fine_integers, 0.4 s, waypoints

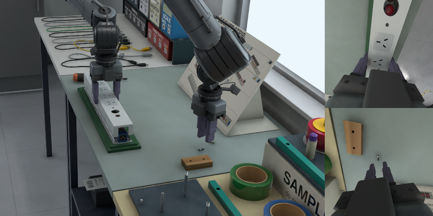R 331 -129 48, 1 0 -100, -33 94 0, 24. L 100 146 68, 0 0 -100, -100 1 0, 58. Base. Camera -280 -1317 786, 33 83 -44, 94 -34 5
33050,-12931,4828,-5243,30905,-32,2354,9969,14573,6832,22083,-22296,31,5752,0,0,0

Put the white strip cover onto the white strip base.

33003,-12941,4890,-5181,30948,-52,2354,9943,14628,5918,22032,-22264,31,4756,12,1,-6
